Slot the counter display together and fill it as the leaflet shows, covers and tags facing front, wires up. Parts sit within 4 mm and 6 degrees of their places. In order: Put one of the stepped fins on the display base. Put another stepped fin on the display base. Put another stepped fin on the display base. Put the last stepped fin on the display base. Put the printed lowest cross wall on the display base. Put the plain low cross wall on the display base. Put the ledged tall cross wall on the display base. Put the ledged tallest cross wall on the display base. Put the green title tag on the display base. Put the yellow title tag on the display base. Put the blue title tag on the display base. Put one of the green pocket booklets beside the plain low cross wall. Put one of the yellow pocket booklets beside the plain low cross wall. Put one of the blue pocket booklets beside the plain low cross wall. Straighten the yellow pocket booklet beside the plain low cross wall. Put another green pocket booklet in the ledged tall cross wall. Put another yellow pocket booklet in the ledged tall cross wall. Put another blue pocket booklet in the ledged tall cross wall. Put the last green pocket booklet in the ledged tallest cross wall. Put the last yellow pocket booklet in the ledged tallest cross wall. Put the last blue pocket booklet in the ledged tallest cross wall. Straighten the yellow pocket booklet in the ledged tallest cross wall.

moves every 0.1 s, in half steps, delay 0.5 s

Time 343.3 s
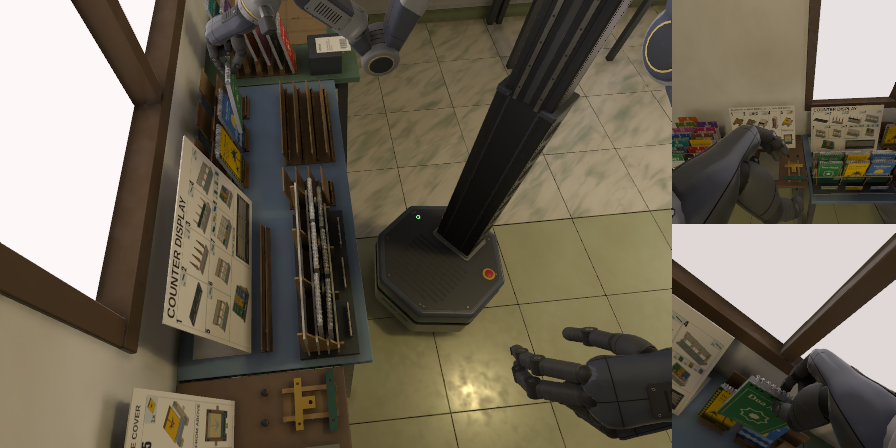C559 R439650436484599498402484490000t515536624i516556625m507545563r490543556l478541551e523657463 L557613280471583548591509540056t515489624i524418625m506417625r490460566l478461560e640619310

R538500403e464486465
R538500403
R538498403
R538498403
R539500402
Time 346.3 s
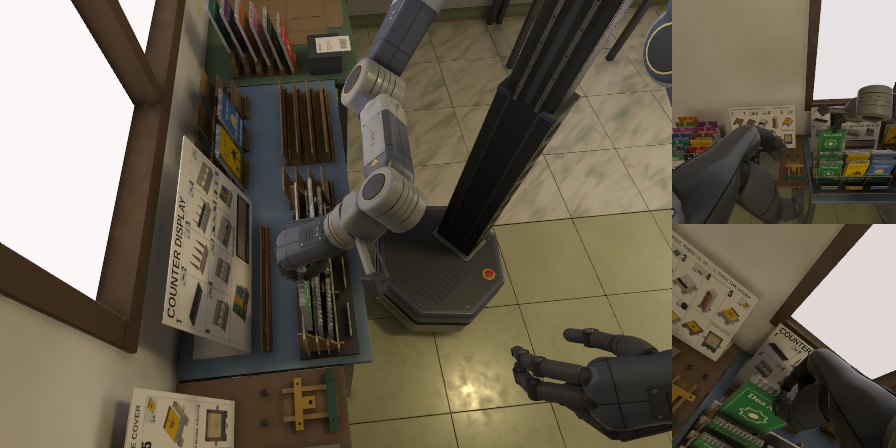C559 R483656319489599499401489492000t515537624i516556626m507545562r490543556l478542551e515629399 L557614280471583548591509540056t515489624i524418625m506417625r490460566l478461560e640619310

hold
Rl501499502
hold
hold
hold
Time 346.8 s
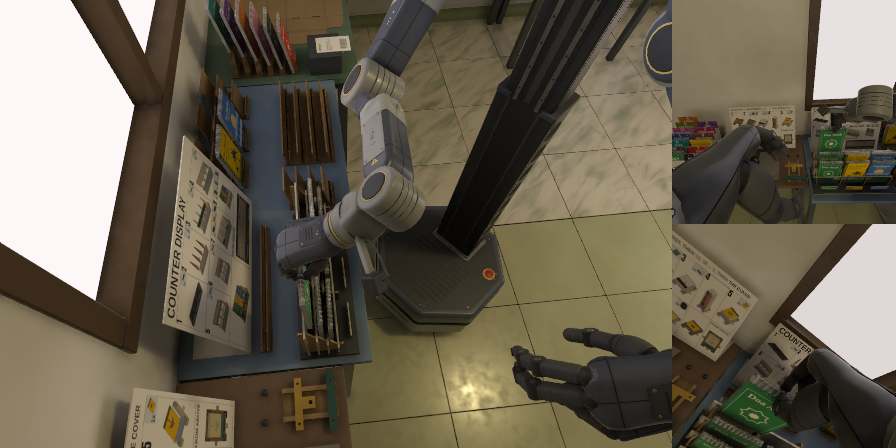C559 R483656320489599500401489492000t515537624i516556626m507545562r490543556l478542552e515629399 L557614280471583548591509540056t515489624i524418625m506417625r490460566l478461560e640619310

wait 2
R503504506499502501500
R506510508
R504516507
R499520504e499500501
R494528503e499500501
R492538503e503506503
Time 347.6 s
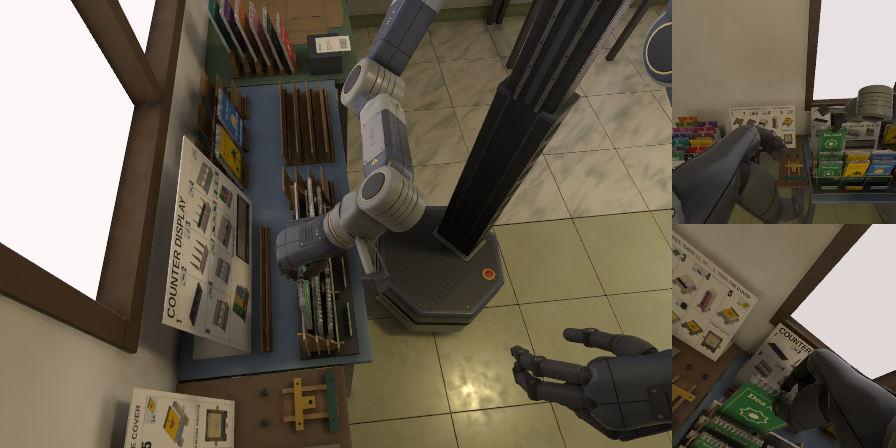C559 R483656320489599499401489492000t515537624i516556626m507545562r490543556l479540554e515629399 L557614280471583548591509540056t515489624i524418625m506417625r490460566l478461560e640619310

R494550503e506510503
R499558504
R502558504
R502552504
R502536504
